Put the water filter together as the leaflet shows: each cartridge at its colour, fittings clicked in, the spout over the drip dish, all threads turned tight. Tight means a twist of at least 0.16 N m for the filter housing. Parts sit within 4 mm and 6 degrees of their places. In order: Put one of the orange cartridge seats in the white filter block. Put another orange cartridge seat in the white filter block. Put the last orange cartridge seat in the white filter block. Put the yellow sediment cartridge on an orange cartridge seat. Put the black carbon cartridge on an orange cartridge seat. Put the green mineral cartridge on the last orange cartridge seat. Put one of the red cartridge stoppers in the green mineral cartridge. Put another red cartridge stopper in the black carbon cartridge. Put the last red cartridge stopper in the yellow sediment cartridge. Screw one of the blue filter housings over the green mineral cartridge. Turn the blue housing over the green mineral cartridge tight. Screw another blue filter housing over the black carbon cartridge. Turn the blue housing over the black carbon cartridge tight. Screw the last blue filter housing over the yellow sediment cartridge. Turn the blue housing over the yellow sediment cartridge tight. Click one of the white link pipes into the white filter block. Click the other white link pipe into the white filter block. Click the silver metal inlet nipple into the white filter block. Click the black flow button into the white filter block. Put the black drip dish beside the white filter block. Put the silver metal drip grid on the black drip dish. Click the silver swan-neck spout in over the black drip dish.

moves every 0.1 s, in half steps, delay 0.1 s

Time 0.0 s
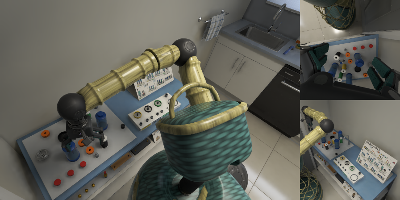C546 R451661336500600500404500472112e547591410

hold
B500500506
B500500521
R498500498 B500500538
B500500549
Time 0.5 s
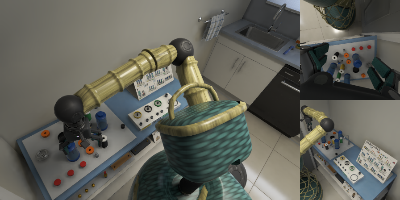C546 R449660332499600500405499468112e543591410

B500500549
B500500539
B500500521
hold
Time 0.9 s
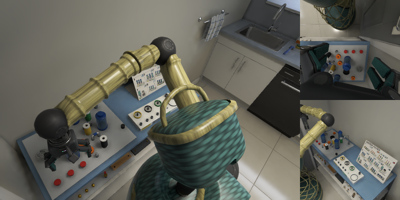C546 R442661319500600500410500456112e525591408

R502500502
hold
hold
hold
hold
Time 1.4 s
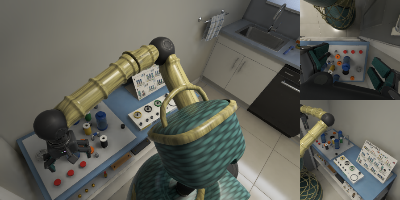C546 R442661319500600500410500455112e523591408

R500490508
R497480520
R497484544
R496498566
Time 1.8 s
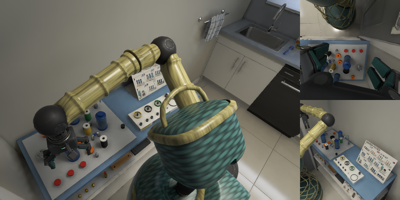C546 R442658322500600500410500455112e525590409

R494510586500502500500
R491520598500502500489
R491532600
R492546592502502500476
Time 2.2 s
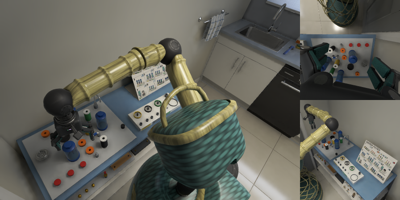C546 R440661342500600499410499456108e533596417

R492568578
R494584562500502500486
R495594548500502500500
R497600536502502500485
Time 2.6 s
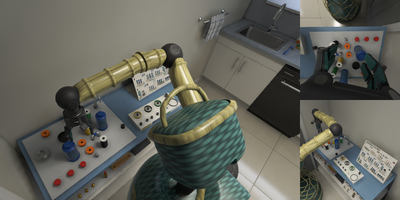C546 R439677358500600499409499458075e538606426

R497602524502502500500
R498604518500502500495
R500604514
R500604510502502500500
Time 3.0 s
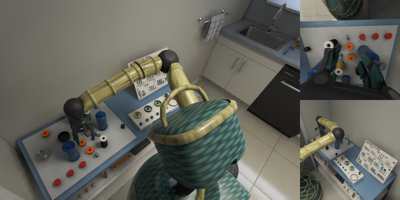C546 R438700364501600499409500459060e537617430

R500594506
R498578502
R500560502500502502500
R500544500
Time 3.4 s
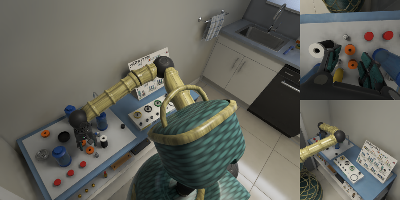C546 R438720365501600500408501460060e533627431

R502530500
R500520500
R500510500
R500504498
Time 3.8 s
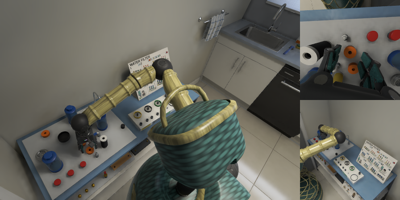C546 R438726365500600500408500460060e532631432

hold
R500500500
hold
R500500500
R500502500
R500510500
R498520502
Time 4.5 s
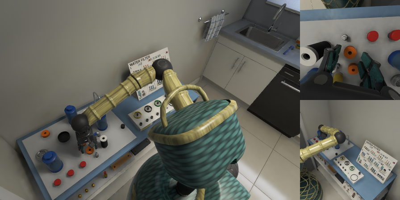C546 R438726365500600500408500460060e532632432

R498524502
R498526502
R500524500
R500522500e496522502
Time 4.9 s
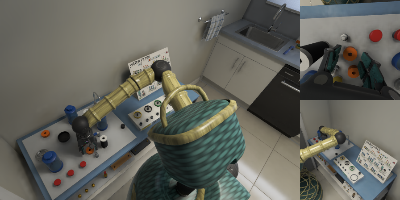C546 R438732366500600500408500460060e531635432

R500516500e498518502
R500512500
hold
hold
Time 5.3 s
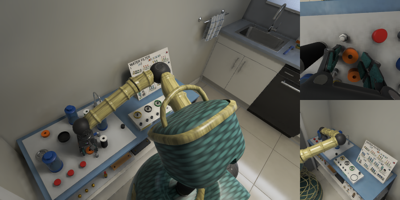C546 R438735366500600500408500460060e531638433

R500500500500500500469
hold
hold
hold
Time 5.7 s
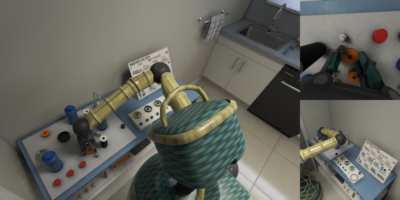C546 R438736366500600500408500460042e531638433

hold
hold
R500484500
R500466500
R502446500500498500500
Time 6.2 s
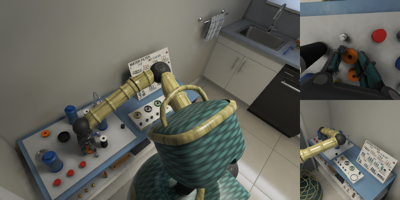C546 R438733366500600500408500460042e531637432

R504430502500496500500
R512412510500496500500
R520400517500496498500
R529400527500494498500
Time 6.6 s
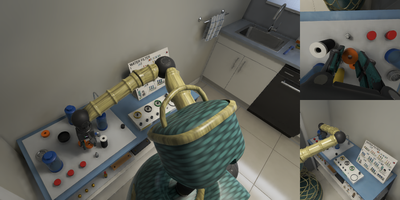C546 R440716367499600500409499458042e536628433

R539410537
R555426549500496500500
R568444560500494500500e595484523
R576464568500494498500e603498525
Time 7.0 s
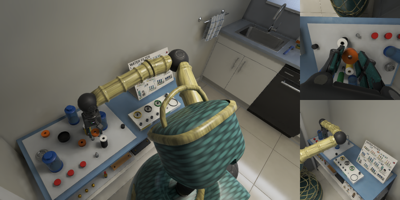C546 R450698376499600500411499455042e551618435

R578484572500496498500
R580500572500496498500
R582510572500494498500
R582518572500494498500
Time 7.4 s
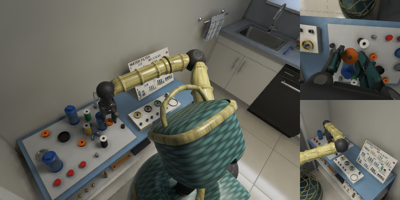C546 R467695392499600500413499451042e574618440

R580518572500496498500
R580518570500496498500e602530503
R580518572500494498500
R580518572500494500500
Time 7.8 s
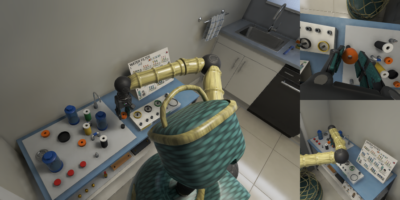C546 R485699408500600499415500448042e598624441

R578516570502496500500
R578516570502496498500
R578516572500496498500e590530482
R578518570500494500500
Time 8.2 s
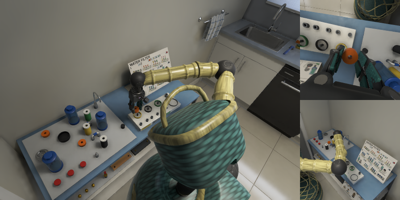C546 R503703424500600500417500444042e620629439

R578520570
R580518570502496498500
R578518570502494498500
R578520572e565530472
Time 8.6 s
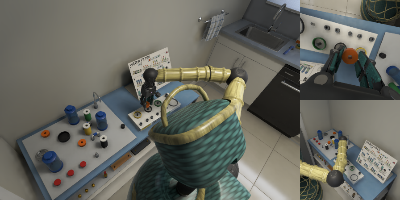C546 R521707440500600500419499441042e639635433

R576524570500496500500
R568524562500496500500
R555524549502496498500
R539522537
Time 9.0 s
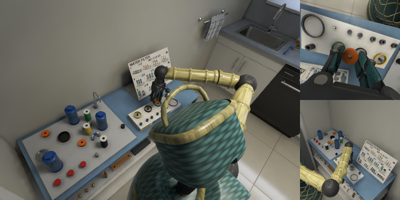C546 R537712455499600499421499438042e653641427

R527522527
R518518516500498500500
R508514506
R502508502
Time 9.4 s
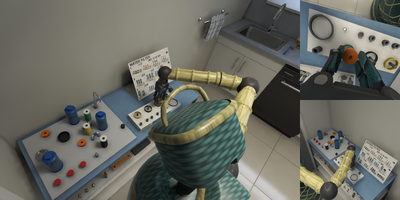C546 R543717460500600500422500437042e657644425

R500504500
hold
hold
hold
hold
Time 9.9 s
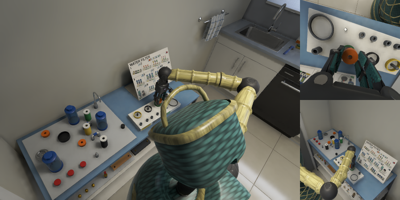C546 R543718461500600500422500437042e657644424

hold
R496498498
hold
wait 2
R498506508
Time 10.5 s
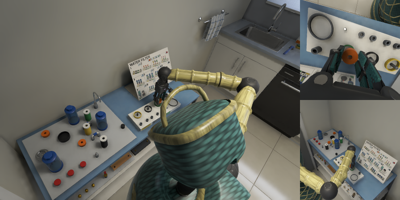C546 R543718460500600500422500437042e657644425

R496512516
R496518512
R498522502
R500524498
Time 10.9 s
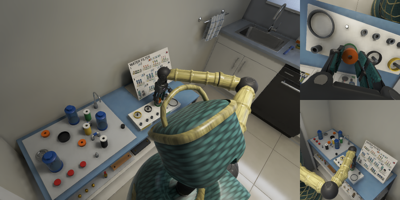C546 R542720463500600499422500437042e656644426

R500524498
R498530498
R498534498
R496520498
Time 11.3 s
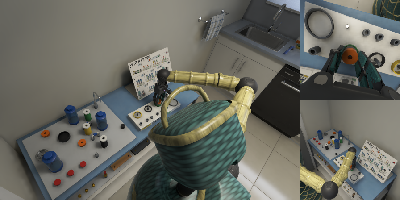C546 R543725463501600501422501437042e655645426

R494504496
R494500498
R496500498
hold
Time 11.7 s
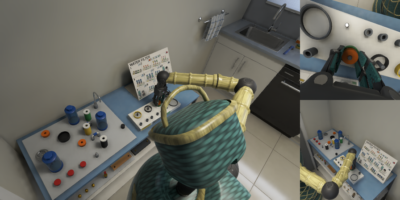C546 R543727463501600500422500437042e655646426

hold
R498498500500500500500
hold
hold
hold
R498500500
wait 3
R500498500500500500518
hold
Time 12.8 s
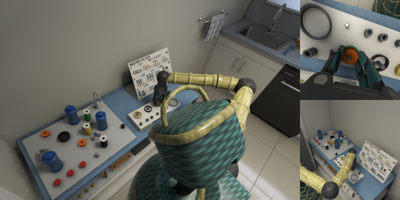C546 R543728463501600500422500437042e655646426

hold
hold
R498496498
R496484496
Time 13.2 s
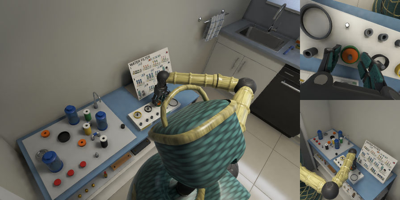C546 R543728463501600500422500437060e655646426

R492470492
R481458479500502502500
R469454465
R453454447500504500500
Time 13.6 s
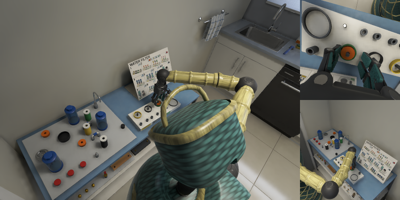C546 R541722461500600500422500438060e655644426

R442460432500508498500
R434466424500508498500e455478523
R434468424500508500500e451480523
R434472424500508500500e445478525
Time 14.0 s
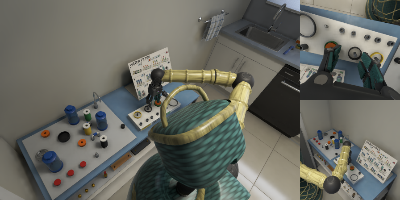C546 R529713447500600500419500441060e647639430

R432474424498508500500e439474524
R430476424498506500500e431474524
R430478424500506500500e427476524
R428480428500508500500
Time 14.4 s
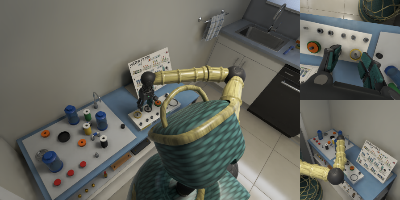C546 R514707430500600500416500446060e634633435

R426486430498508502500
R420488434498508502500
R418490436500508500500e398478517
R416494438500508500500e398486515
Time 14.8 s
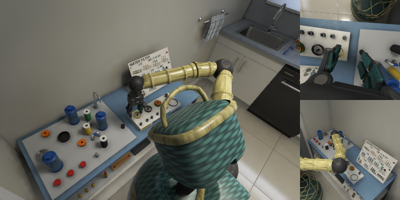C546 R497703415500600500412500452060e614627440

R414498442498506502500
R411500446498506502500
R409504450500508502500
R407508452500508502500
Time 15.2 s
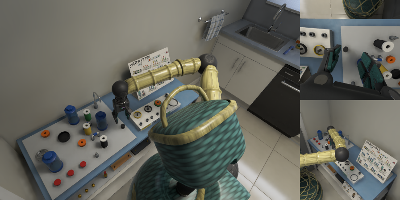C546 R478703401501600500410500457060e590624442

R407510454500508500500e390504493
R407514458500508500500
R405518461500508502500
R405522463500508502500
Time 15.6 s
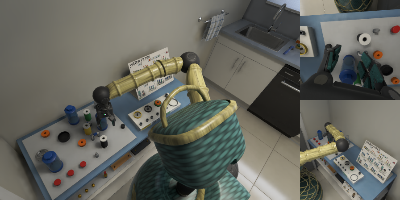C546 R458705391501600500407501462060e565623440

R407526464500506502500
R409534464500506502500
R413542466500508502500
R429546472500508502500
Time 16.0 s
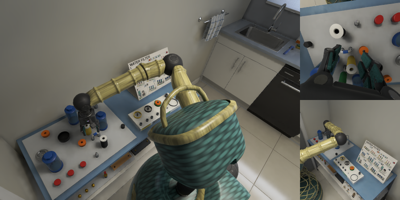C546 R437711382501600500405501468060e542626435

R446548481
R466544489500502502500
R482538496502502502500e482526498
R492528500
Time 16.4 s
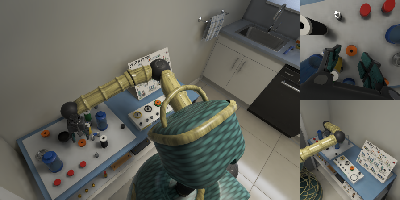C546 R425721377501600499404501471060e528632430

R498518500500500502500
R500510500
hold
hold
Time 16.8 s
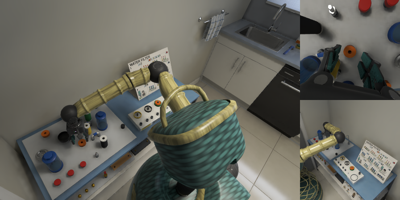C546 R424726377500600500404500472060e527635430

R500500500
hold
hold
R502502500
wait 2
R500500500
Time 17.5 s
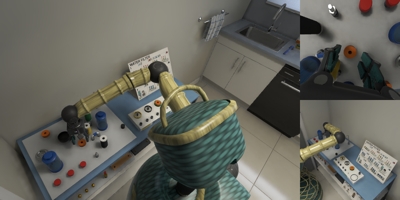C546 R424726377500600500404500472060e527636430

R500510500
R500522500
R500526500
R500526500
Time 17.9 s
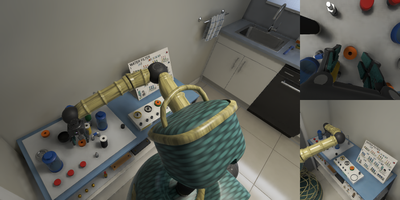C546 R424729377500600500404500472060e527637430

R500526498
R500524498
R500516500
R500510500
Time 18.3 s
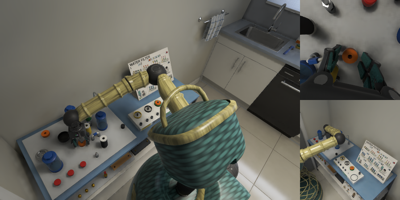C546 R424735377500600500404500472060e526640430

hold
hold
R500500500500500500469
hold
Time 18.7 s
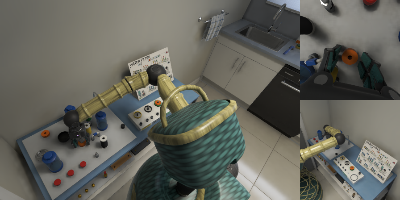C546 R424736377500600500404500472060e526641430

hold
hold
hold
hold
R502484500
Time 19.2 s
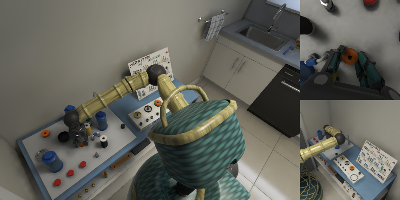C546 R424736377500600500404500472043e526641430

R502466500
R506446502500498500500
R514432504500496500500
R532420511500494500500
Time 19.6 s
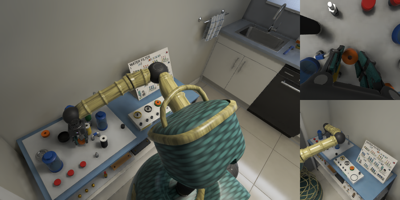C546 R425727377500600500404500471043e528637431

R550414517500492500500
R565420522500490498500
R579432526500490498500
R591448532500492498500e599478527
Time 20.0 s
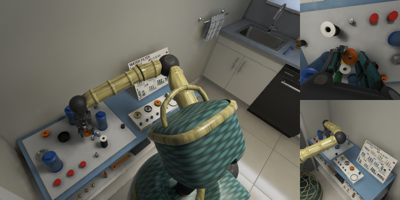C546 R437709381499600501406500465043e540626434

R597460535498492498500
R599472537498490498500
R601478539500490498500
R601484543500492498500
